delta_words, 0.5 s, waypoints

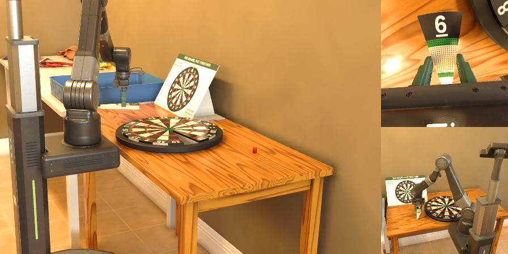R -303 608 2509, -1 100 0, 19 0 -98, 40. Base. Camera 700, 1 28 96, 100 -2 0

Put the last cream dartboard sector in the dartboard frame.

R right 128 near 154 cw 33 close 10 B500500500
